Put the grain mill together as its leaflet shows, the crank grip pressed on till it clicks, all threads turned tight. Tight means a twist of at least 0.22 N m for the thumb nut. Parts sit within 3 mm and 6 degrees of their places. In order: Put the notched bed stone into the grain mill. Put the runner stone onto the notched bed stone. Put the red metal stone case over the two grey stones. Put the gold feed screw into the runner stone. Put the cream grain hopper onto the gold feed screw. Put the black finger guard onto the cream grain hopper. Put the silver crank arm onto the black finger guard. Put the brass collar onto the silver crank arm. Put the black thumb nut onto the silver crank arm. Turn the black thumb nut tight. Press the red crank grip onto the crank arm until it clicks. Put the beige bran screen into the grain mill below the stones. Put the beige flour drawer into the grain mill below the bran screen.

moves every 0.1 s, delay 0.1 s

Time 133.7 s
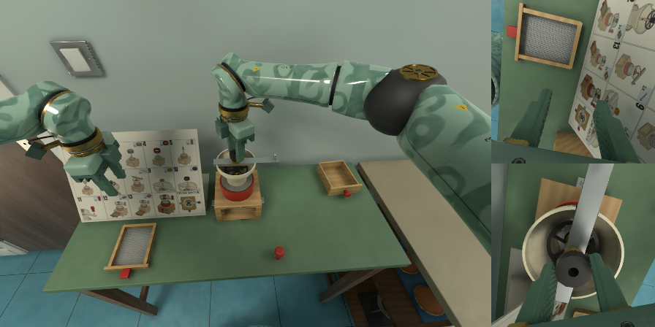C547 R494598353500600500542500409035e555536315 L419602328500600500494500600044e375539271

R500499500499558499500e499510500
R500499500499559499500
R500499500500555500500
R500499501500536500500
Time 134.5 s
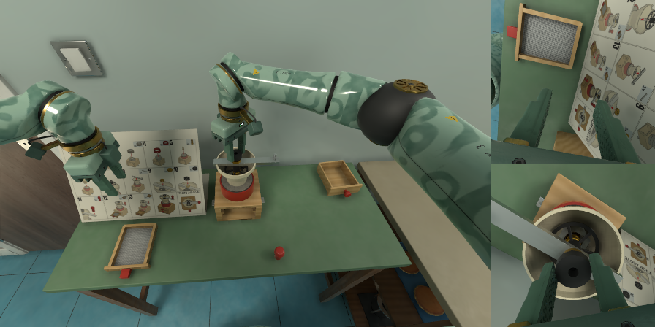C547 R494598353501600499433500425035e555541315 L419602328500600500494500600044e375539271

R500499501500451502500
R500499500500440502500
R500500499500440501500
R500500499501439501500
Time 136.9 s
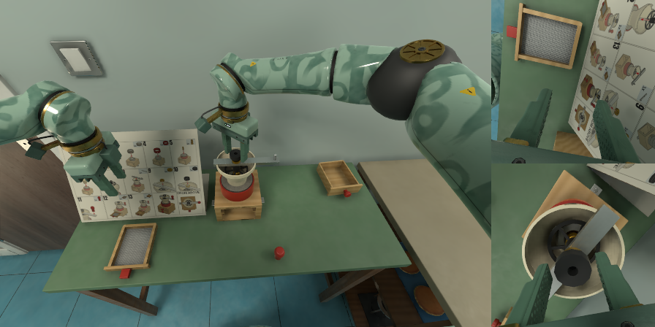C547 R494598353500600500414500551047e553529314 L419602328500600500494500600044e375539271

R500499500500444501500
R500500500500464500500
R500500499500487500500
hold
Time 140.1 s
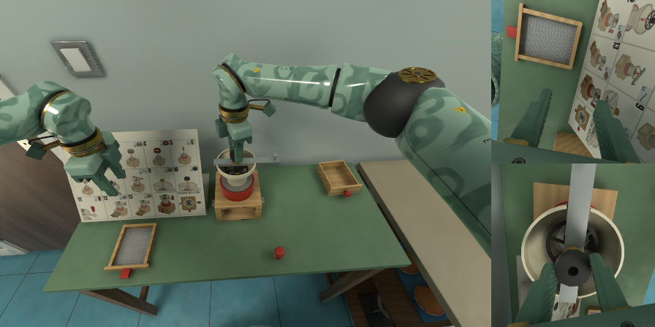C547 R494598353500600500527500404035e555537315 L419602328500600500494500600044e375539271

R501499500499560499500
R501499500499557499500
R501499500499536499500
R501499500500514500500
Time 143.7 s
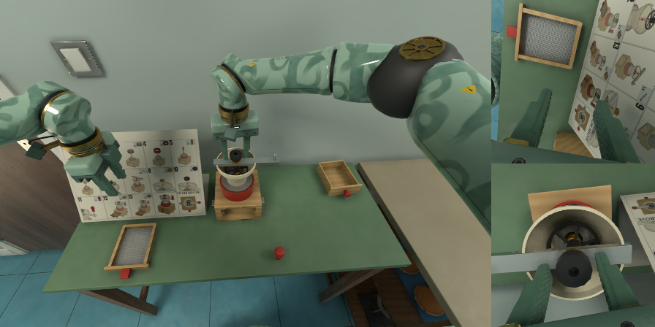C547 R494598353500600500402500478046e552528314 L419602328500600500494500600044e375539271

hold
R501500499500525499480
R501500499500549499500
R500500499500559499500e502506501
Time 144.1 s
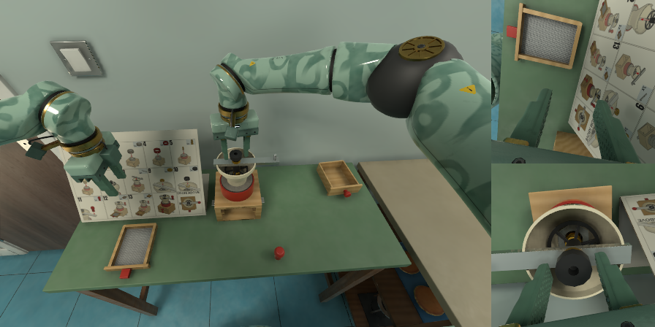C547 R494598353500600500401500488046e552528314 L419602328500600500494500600044e375539271

R501500500500560499500
R501500500500560499500
R501500500500560499500
R501500500500560498500
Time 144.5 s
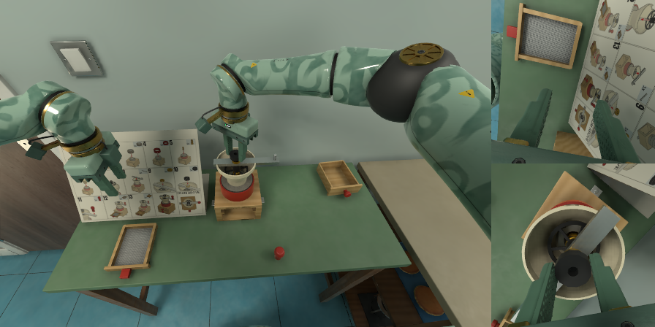C547 R494598353500600500427500568035e553530314 L419602328500600500494500600044e375539271

R501500500499560498500
R501500500499560498500
R501500500499560499500
R501500500499560499500
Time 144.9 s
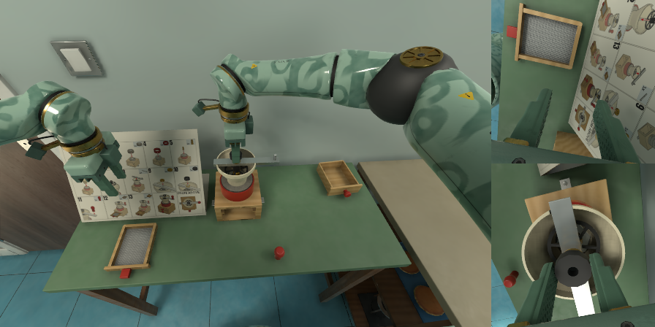C547 R494598353500600500505500600035e554531314 L419602328500600500494500600044e375539271

R501500500499560499500
R501499500499561499500
R501499500499560499500
R501499500500559499500
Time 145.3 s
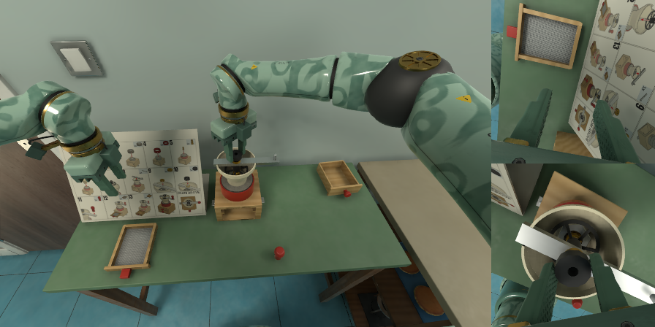C547 R494598353500600500580500561035e554532314 L419602328500600500494500600044e375539271

R501499500500560499500
R501499500500560499500
R501499500500561498500
R501499500499560498500
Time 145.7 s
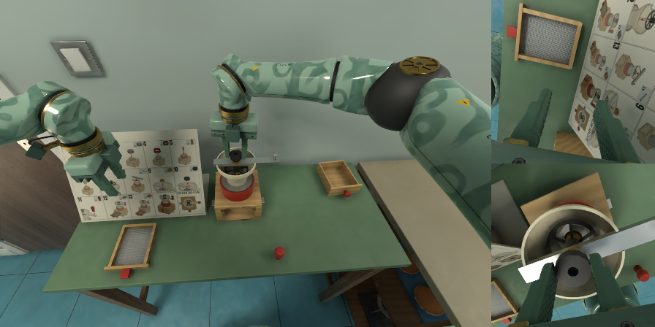C547 R494598353499600500598501479035e555534315 L419602328500600500494500600044e375539271

R501499500499560498500e499508500
R501499500499560498500
R501499500499561498500
R501499500499560498500
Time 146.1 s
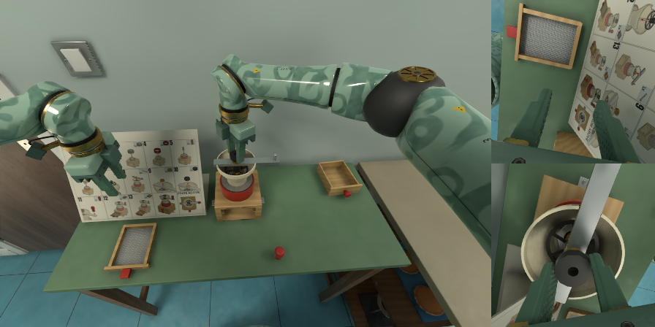C547 R494599353499600500547500412035e555537315 L419603328500600500494500600044e375539271

R501499500499560499500
R501499500499560499500
R501499500499556499500
R501499500499536499500
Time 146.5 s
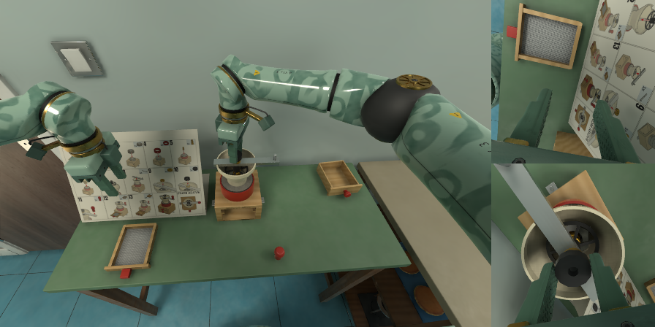C547 R494599353500600500463500407035e556540315 L419603328500600500494500600044e375539271

hold
R501499500500502500500
hold
hold
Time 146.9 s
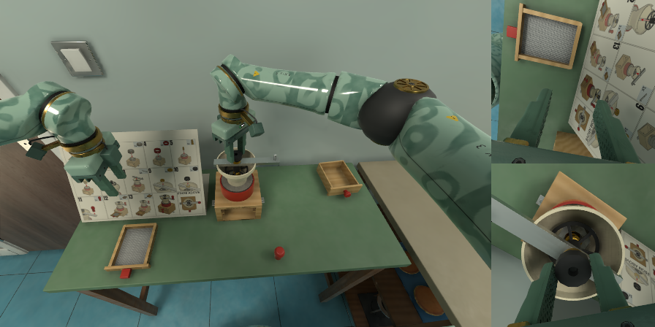C547 R494599353500600500435500424035e555541315 L419603328500600500494500600044e375539271

R501500500500500500500
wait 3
R501499500500475500511
R501499500500451501500
R500499500500439501500
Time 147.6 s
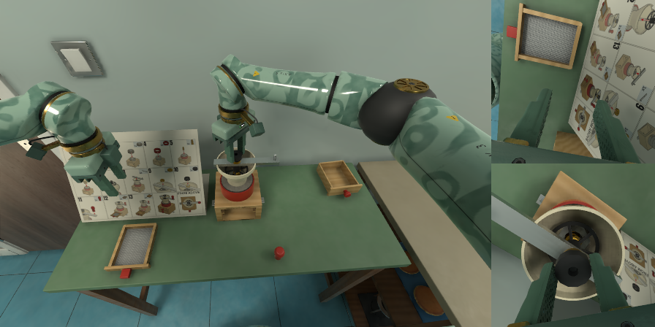C547 R494599353501600500444500417037e555540315 L419603328500600500494500600044e375539271

R500500499500439501500
R499499499500440501500
R500499499500440501500
R500499499500440501500
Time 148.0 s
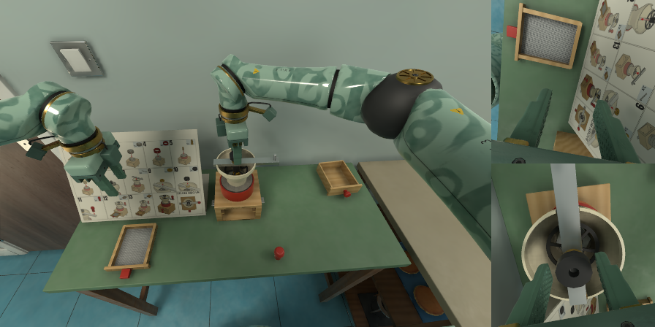C547 R494599353500600500528500404046e555537315 L419603328500600500494500600044e375539271

R500500500500439501500
R500500500500440501500
R500500499500441501500
R500499499500440501500
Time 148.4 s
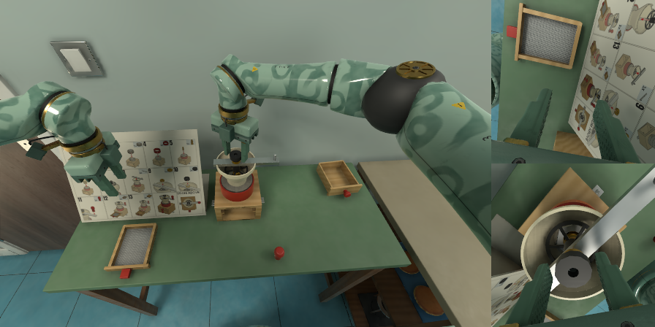C547 R494599353500600499591499459046e554535315 L419603328500600500494500600044e375539271

R501499499501440501500
R500499500501440501500
R500499500500440501500
R500499500500440501500
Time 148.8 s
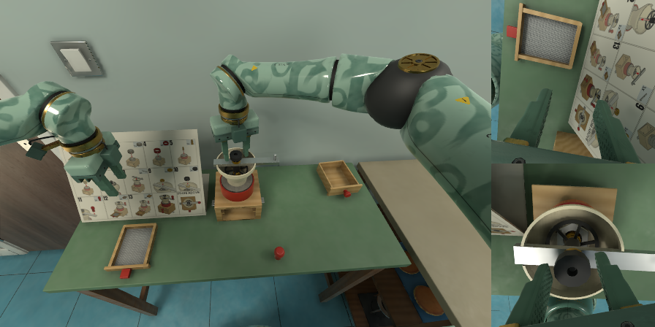C547 R494599353500600500590500543046e554533314 L419603328500600500494500600044e375539271

R500500499500440501500
R500500499500440501500
R500499499500440501500
R501499500500440501500
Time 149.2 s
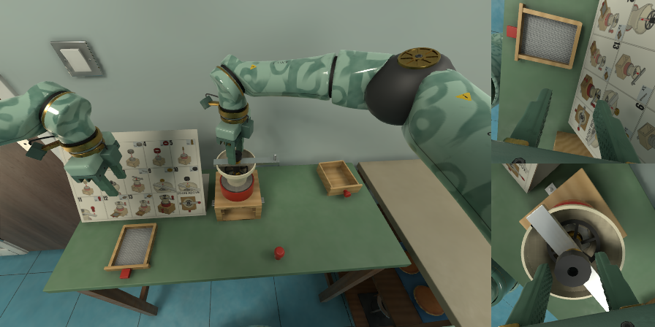C547 R494599353500600500525500597046e553531314 L419603328500600500494500600044e375539271

R500500500500440501500
R500500499500440501500
R500500499500440501500
R501499500500440501500
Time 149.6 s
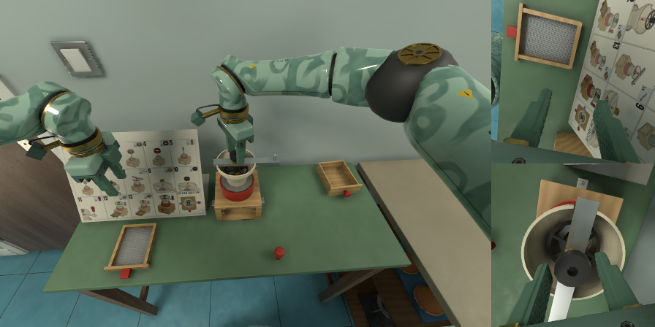C547 R494599353500600500442500581046e553530314 L419603328500600500494500600044e375539271

R500499500500440501500
R500499499500440501500
R500500499500445500500
R501500499500464500500
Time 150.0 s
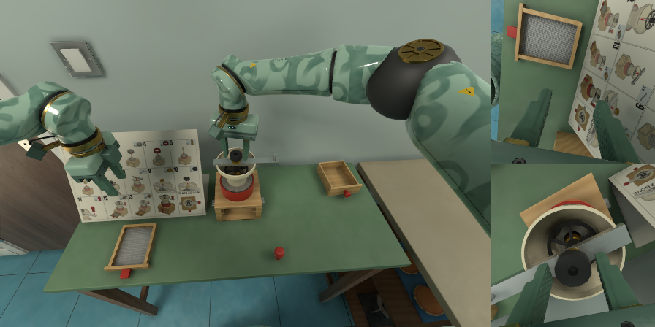C547 R494599353500600500400500509046e553529314 L419603328500600500494500600044e375539271

R500499500500485500500
hold
hold
R501500499500525500480
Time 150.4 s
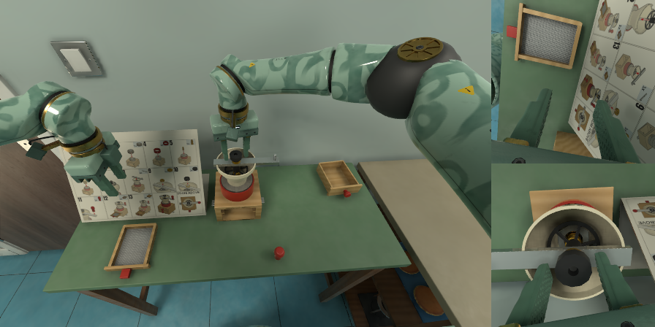C547 R494599353500600500403500476046e552528314 L419603328500600500494500600044e375539271

R501500499500549499500
R501500500500559499500
R501500500500560499500
R501500500500560499500
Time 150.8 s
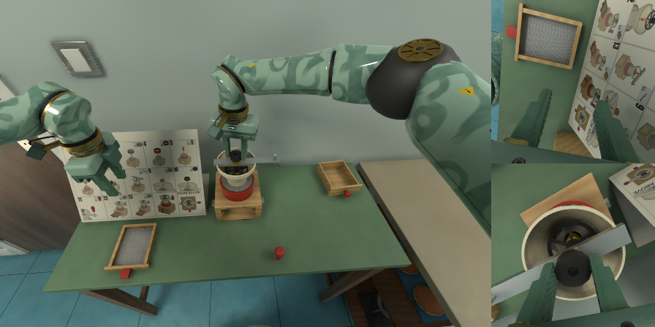C547 R494599353500600500405500531034e553529314 L419603328500600500494500600044e375539271

R501500500500560499500e502505501
R501500500499560498500
R501500500499561498500
R501500500499561499500
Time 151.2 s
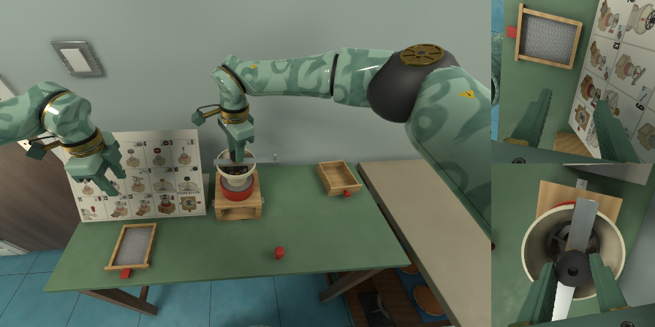C547 R494599353500600500461500592034e553530314 L419603328500600500494500600044e375539271

R501500500499560499500
R501500500499560499500
R501500500499561499500
R501500500499560499500
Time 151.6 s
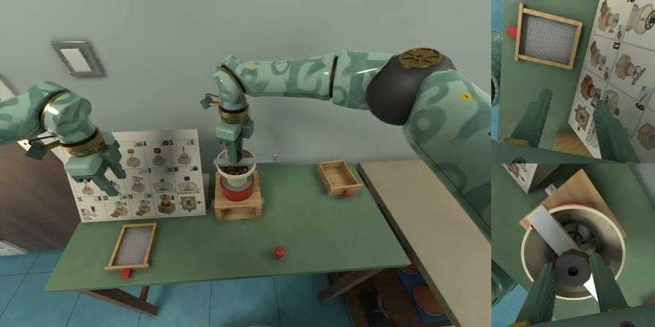C547 R494599353500600500546500589034e554531314 L419603328500600500494500600044e375539271

R501499500499560499500
R501499500500561499500
R501499500500561498500
R501499500500559498500e501507500
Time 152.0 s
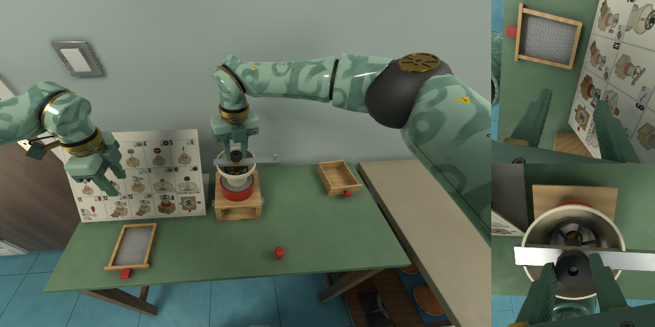C547 R494599353499600499598501521034e554533314 L419603328500600500494500600044e375539271

R501499500500559498500
R501499500499561498500
R501499500499561498500
R501499500499560498500
